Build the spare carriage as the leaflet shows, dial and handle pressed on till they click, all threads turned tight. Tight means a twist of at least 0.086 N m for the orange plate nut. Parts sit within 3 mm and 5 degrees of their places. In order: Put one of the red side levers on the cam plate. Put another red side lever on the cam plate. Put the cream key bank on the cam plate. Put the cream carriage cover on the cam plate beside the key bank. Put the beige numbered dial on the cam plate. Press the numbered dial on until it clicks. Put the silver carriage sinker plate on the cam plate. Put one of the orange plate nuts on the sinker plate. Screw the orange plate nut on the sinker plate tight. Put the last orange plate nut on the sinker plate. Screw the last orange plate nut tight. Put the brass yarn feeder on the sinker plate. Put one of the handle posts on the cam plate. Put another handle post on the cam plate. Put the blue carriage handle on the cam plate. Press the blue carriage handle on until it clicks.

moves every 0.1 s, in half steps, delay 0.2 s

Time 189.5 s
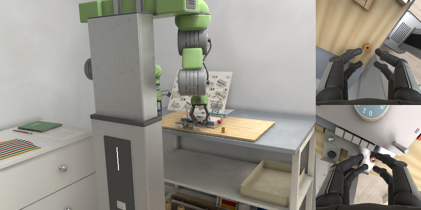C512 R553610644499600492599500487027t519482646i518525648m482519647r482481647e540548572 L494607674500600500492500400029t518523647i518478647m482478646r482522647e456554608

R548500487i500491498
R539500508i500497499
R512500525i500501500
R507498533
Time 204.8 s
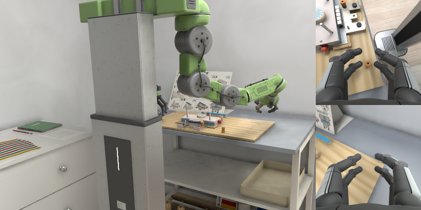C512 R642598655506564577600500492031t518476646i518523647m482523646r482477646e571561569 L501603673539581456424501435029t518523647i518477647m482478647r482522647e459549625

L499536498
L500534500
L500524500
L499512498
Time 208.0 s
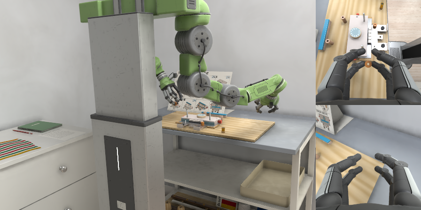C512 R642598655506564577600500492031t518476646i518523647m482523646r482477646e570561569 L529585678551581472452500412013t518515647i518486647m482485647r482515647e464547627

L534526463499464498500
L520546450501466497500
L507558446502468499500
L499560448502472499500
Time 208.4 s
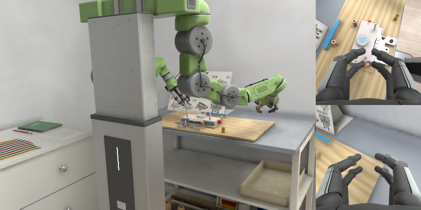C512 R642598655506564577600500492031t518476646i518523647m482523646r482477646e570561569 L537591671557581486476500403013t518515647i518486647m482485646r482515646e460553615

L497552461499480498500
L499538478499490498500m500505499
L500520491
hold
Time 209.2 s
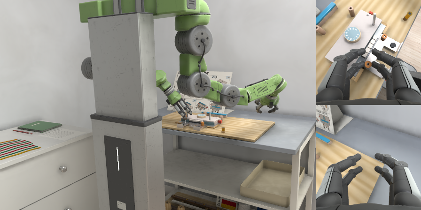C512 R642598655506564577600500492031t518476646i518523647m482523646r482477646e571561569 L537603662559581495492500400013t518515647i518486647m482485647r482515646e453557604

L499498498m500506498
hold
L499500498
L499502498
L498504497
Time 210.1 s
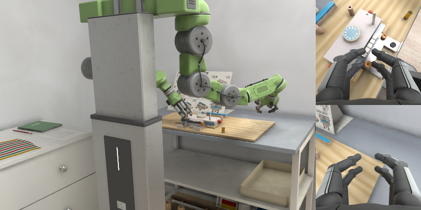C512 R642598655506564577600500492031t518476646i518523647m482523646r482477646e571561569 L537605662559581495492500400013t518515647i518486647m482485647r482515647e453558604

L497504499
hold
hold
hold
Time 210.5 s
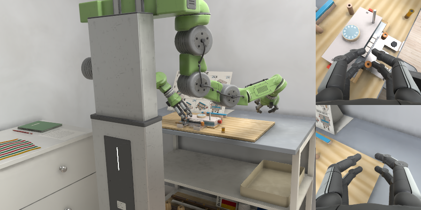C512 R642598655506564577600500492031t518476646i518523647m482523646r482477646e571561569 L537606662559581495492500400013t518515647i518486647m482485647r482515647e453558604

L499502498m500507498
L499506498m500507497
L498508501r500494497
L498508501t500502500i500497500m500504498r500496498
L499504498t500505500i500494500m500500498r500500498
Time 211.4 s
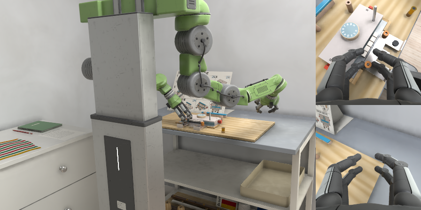C512 R642598655506564577600500492031t518476646i518523647m482523646r482477646e571561569 L537608662559581495492500400023t518519647i518480647m482484645r482516645e453559604

Lm500497502r500503502
hold
hold
L497492499498498501500
L497486499499496503500t500501500m500499500r500501500
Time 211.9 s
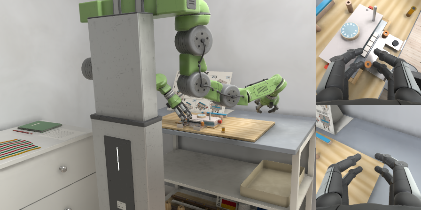C512 R642598655506564577600500492031t518476646i518523647m482523646r482477646e571561569 L537608662558581495492500400024t518520647i518480647m482480647r482520646e453559604

L496482497500492509500
L495482496500488516500
L493486495499482523500
L491492496499478528500
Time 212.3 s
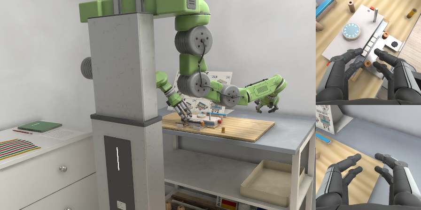C512 R642598655506564577600500492031t518476646i518523647m482523646r482477646e571561569 L537604662552586499499499400025t518521647i518480647m482480647r482521646e453557604

L491494496499476528500
L491494496498476529500
L491494496496476530500
L494494497493478529500
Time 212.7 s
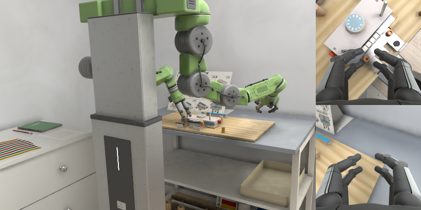C512 R642598655506564577600500492031t518476646i518523647m482523646r482477646e571561569 L534604661532595505517500401025t518521647i518480647m482480647r482521646e456553607

L494494497493476529500
L492494498490476528500
L492494498490476526500
L492494498490478526500
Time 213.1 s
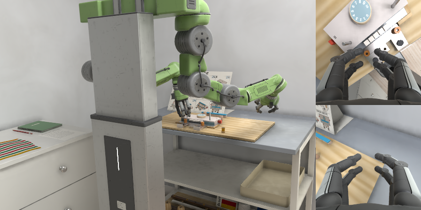C512 R642598655506564577600500492031t518476646i518523647m482523646r482477646e571561569 L533603661512599504532500405025t518521647i518480647m482480647r482521646e463552613

L492500498490480524500
L492506498492484518500
L495512498495490512500
L496512497497494506500
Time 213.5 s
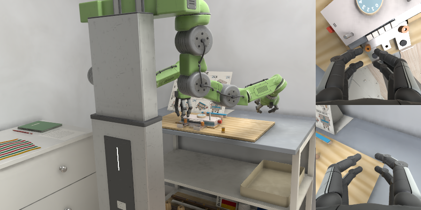C512 R642598655506564577600500492031t518476646i518523647m482523646r482477646e570561569 L531604660494600497546500411025t518521647i518480647m482480647r482521646e471549618

L497506499
L497502499
hold
hold
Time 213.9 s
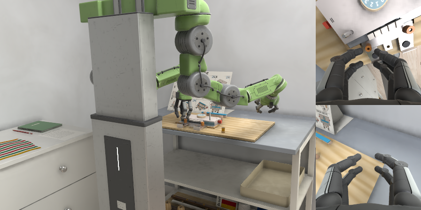C512 R642598655506564577600500492031t518476646i518523647m482523646r482477646e570561569 L531605660492600496548500412025t518521647i518480647m482480647r482521646e472548619

L497508499
L497518499
L496522500
L496520500t500498500i500501500m500502500r500498500
L485514497t500495498i500507498m500507498r500494498
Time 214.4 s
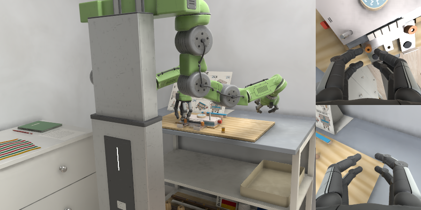C512 R642598655506564577600500492031t518476646i518523647m482523646r482477646e570561569 L530608660492600496548500412025t518521647i518480647m482480647r482521646e472550619

L475504491t500499500i500501500m500501500r500499500
L487498477
L508498468r500502501
L520500487
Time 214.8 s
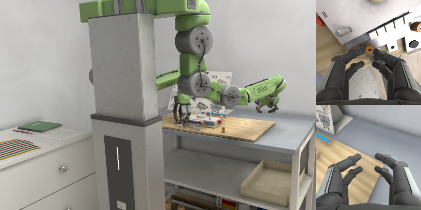C512 R642598655506564577600500492031t518476646i518523647m482523646r482477646e570561569 L527610659492600496548500412019t518518646i518483646m482483646r482518646e469551616

L524500510
L529498516
L531498515i500506498
L508498530i500509498
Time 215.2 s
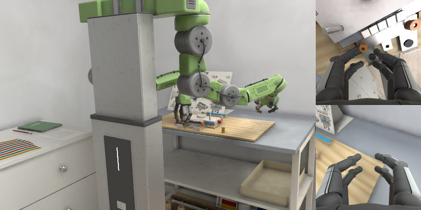C512 R641597655506564577600500492031t518476646i518523647m482523646r482477646e571561569 L531610658492600496548501412028t518519647i518475648m482481646r482519646e473550618

L479498544i500508498
L467498523i500502500
L469498494i500499500
L466500484t500498499
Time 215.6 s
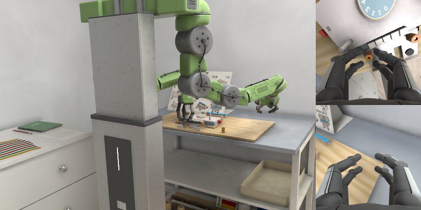C512 R642598655506564577600500492031t518476646i518523647m482523646r482477646e570561569 L531610664493600496548500412022t519521647i518483646m482481646r482519646e474550621

L463502484t499495499
L487500468t499493498
L516500455t499493498
L528500476t500498499
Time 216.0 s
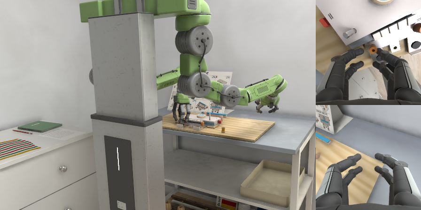C512 R642598655506564577600500492031t518476646i518523647m482523646r482477646e570561569 L526610661492600496548500412024t519521647i518481646m482481646r482519646e469550617

L526500506t500501500
L531498515
L530498513i500506499
L507498528i500509498
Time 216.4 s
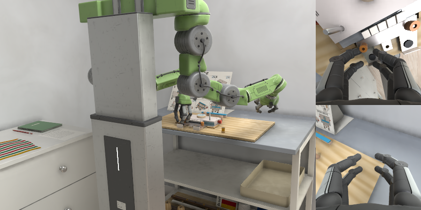C512 R641598655506564577600500492031t518476646i518523647m482523646r482477646e570561569 L531610658492600496548501412027t518518646i518475648m482481646r482519646e473550618

L479498544i500508498
L468498525i500502499
L468500495i500499500
L466500484t500499500i500498501
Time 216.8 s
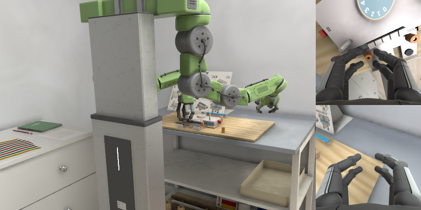C512 R642598655506564577600500492031t518476646i518523647m482523646r482477646e570561569 L531610664492600496548500412021t518520646i518483646m482481646r482519646e474549621

L463500484
L487500468t499493499
L516500455t500493499
L528500476t500498500
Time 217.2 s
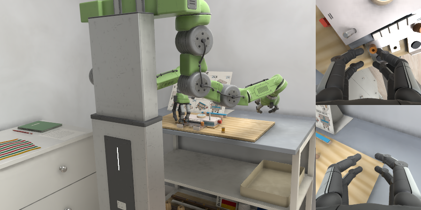C512 R642598655506564577600500492031t518476646i518523647m482523646r482477646e570561569 L526610661492600496548500412024t519521647i518481647m482481646r482519646e469550617

L526500506t500501500
L531498515
L530500513i500506498
L507498528i500509498
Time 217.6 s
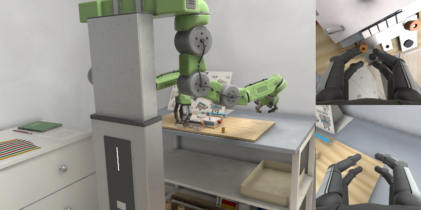C512 R641598655506564577600500492031t518476646i518523647m482523646r482477646e570561569 L532610658492600496548501412028t518519647i518475648m482481646r482519646e473549618

L479498544i500508498
L468498525i500502500
L469498494i500499500
L466500484
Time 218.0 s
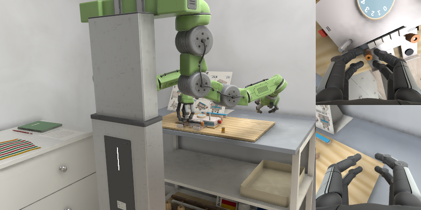C512 R642598655506564577600500492031t518476646i518523647m482523646r482477646e570561569 L531610664492600496548500412021t519520647i518483646m482481646r482519646e474549621

L464502485t499496499
L487500468t499493498
L516500455t500493498
L528500476t500498499
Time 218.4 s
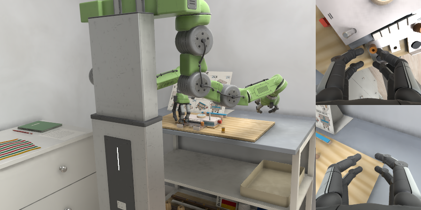C512 R642598655506564577600500492031t518476646i518523647m482523646r482477646e570561569 L526610661492600496548500412024t518522647i518481646m482481646r482519646e469549617

L526500506t500501500
L530498513
L530498513t500501501i500506499
L507498528i500509498
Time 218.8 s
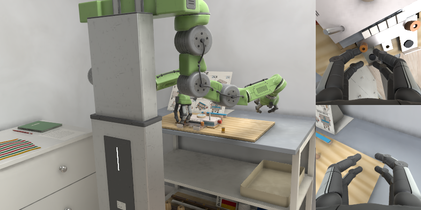C512 R641598655506564577600500492031t518476646i518523647m482523646r482477646e570561569 L532610658492600496548501412028t518519646i518475648m482481646r482519646e473549618

L479498544i500508498
L468498525i500502500
L469498494i500499500
L466500484
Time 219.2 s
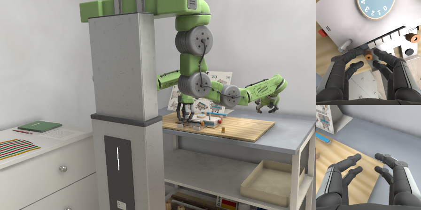C512 R642598655506564577600500492031t518476646i518523647m482523646r482477646e570561569 L532610664492600496548500412020t518519647i518483646m482481646r482519646e474549621

L464502485
L487502468t499493498
L514500456t500493497
L528498476t500498499
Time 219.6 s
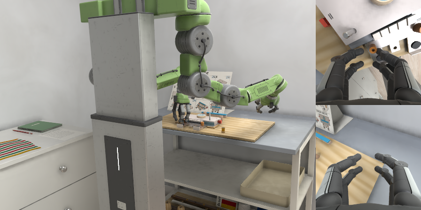C512 R642598655506564577600500492031t518476646i518523647m482523646r482477646e570561569 L526610661492600496548500412024t518522648i518481646m482481646r482519646e469549617

L526500506
L530498513t500502501i500502500
L530500513i500506499
L507498528i500508499
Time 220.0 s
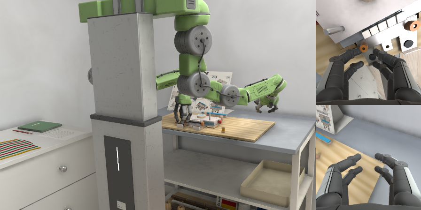C512 R641598655506564577600500492031t518476646i518523647m482523646r482477646e570561569 L531610658492600496548501412026t518518646i518475647m482481646r482519646e473549618

L479498544i500508498
L468498525i500502500
L469500494
L466500484t500499500i500498500
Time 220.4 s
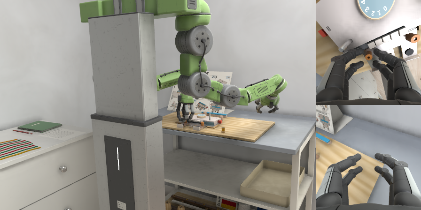C512 R642598655506564577600500492031t518476646i518523647m482523646r482477646e570561569 L531610664492600496548500412021t519520647i518483646m482481646r482519646e474549621

L463500484t499496499i500499500
L487500468t499493498
L516502455t499493498
L528500476t500498499
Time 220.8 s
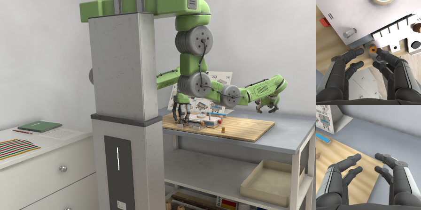C512 R642598655506564577600500492031t518476646i518523647m482523646r482477646e570561569 L526610661492600496548500412024t518521647i518481646m482481646r482519646e469549617

L526500506t500501500
L531498515
L530498513i500506499
L507498528i500508498
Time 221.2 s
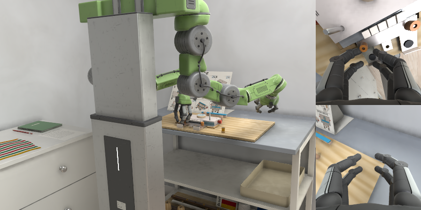C512 R641598655506564577600500492031t518476646i518523647m482523646r482477646e570561569 L532610658492600496548500412028t518519646i518475648m482481646r482519646e473549618

L479498544i500508498
L468498525i500502499
L469498494i500499500
L466500484t500499500
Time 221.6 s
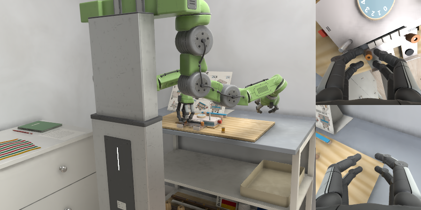C512 R642598655506564577600500492031t518476646i518523647m482523646r482477646e570561569 L532610665492600496548500412020t518519646i518483646m482481646r482519646e474549621

L463502486
L481500483t500493499
L504500479t500492498
L510500485t500497499
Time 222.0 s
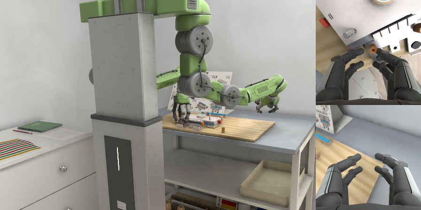C512 R642597655506564577600500492031t518476646i518523647m482523646r482477646e570561569 L526610661492600496548500412023t519521647i518481646m482481646r482519646e469549617

Lt499500500
Lt500502500
hold
L499498498t500501500
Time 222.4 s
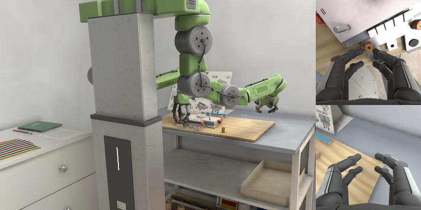C512 R642598655506564577600500492031t518476646i518523647m482523646r482477646e570561569 L528610659492600496548500412020t518518646i518481646m482481646r482519646e470549617

L506498503
L514498508
L513498507
hold
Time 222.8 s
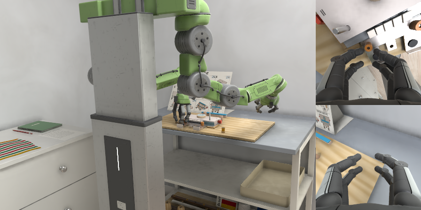C512 R642598655506564577600500492031t518476646i518523647m482523646r482477646e570561569 L530610660492600496548500412022t518519646i518481646m482481646r482519646e471549618

L497500499
hold
hold
hold
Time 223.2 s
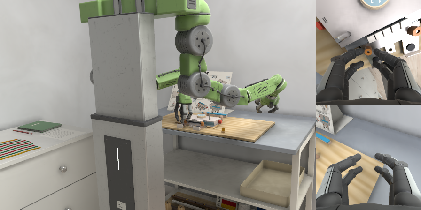C512 R642598655506564577600500492031t518476646i518523647m482523646r482477646e570561569 L530610660492600496548500412022t518519646i518481646m482481646r482519646e472549618

hold
L498502501
hold
hold
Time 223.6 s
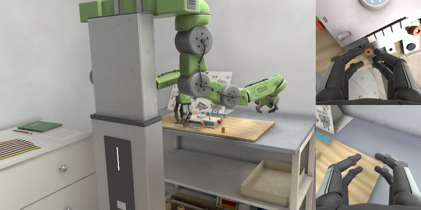C512 R642598655506564577600500492031t518476646i518523647m482523646r482477646e571561569 L530610660492600496548500412022t518519646i518481646m482481646r482519646e472549618

hold
L484496495
L474496490
L486498476
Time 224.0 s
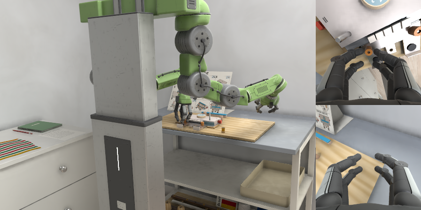C512 R642598655506564577600500492031t518476646i518523647m482523646r482477646e570561569 L528610660492600496548500412022t518519646i518481646m482481646r482519646e471549618

L508498468
L520500487500502500500
L524500510
L532498517499500498500i500502500
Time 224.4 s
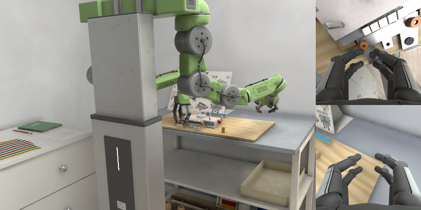C512 R642597655506564577600500492031t518476646i518523647m482523646r482477646e571561569 L529610656492600496548501412023t518519646i518479647m482481646r482519646e470550616

L533500514i500506499
L508498530i500509498
L479498544i500509498
L468498525i500503499
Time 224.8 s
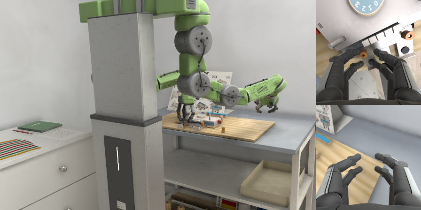C512 R642598655506564577600500492031t518476646i518523647m482523646r482477646e571561569 L534610661492600496548500412023t518519646i518480647m482481646r482519646e475549620

L469498494i500499500
L466500484
L463502484t499495499
L487500468t500493499
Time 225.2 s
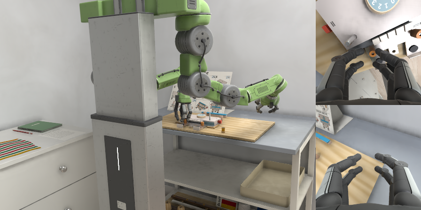C512 R642598655506564577600500492031t518476646i518523647m482523646r482477646e570561569 L529610662493600496547499412026t519524647i518482646m482481646r482519646e471550619

L516500455t500493499
L528498476t500499500
L526498506t500501500
L531498515i500502500
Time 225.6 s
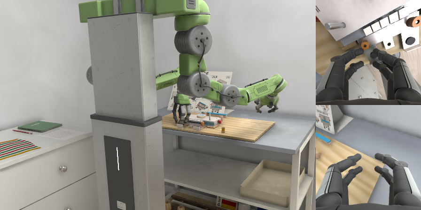C512 R641598655506564577600500492031t518476646i518523647m482523646r482477646e570561569 L529610656492600496548500412021t518517646i518479647m482481646r482519646e470550616

L532500512i500506499
L507498528i500509498
L479498544i500509498
L468498525i500502500
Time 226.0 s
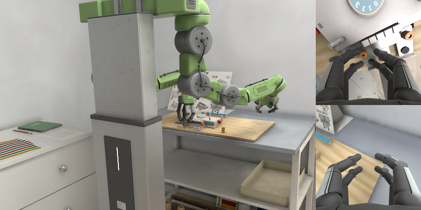C512 R642598655506564577600500492031t518476646i518523647m482523646r482477646e570561569 L534610661492600496548500412023t518519646i518480647m482481646r482519646e475549620

L469498494
L466500484i500498501
L464502485
L488500470t499493498i500499500
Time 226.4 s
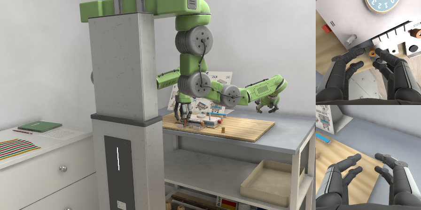C512 R642598655506564577600500492031t518476646i518523647m482523646r482477646e570561569 L528610662493600496547500412026t519524648i518482647m482481646r482519646e471549618

L516500455t499493498
L527500474t500498500
L525500504t500501501
L531498515
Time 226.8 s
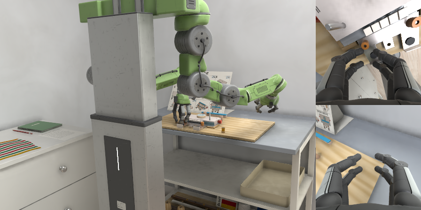C512 R641598655506564577600500492031t518476646i518523647m482523646r482477646e570561569 L530610657492600496548500412024t518517646i518477647m482481646r482519646e470550616

L530498513t500501500i500506498
L507498528i500509498
L479498544i500509498
L468498525i500503500
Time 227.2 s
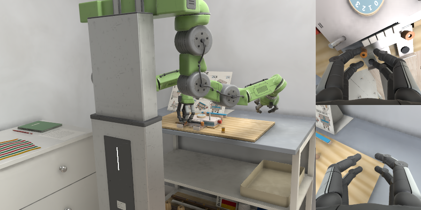C512 R642598655506564577600500492031t518476646i518523647m482523646r482477646e570561569 L533610662492600496548500412021t518519647i518481646m482481646r482519646e475549620

L469498494i500499500
L466500484
L464502485
L488500470t499494498
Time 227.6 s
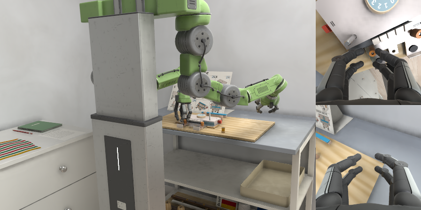C512 R642598655506564577600500492031t518476646i518523647m482523646r482477646e570561569 L528610662493600496547500412026t519524648i518482646m482481646r482519646e471549618

L516500455t500494498
L527500474t500498500
L525500504t500500501
L531498515t500501501
